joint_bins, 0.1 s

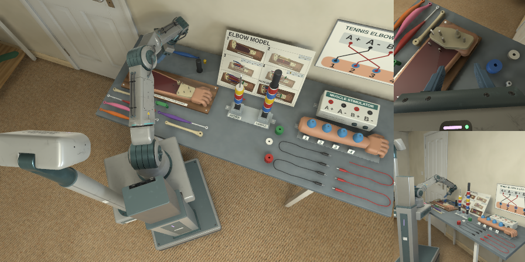R joints 14 64 -30 63 61 93 40, 646 -164 111, 1 68 -73, 100 -2 -1, 58. Torso joints 506. Base. Camera -359 -167 1324, 39 -5 -92, -30 -95 -8

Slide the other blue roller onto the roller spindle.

128 132 131 120 136 121 143 135 128 128 128 128
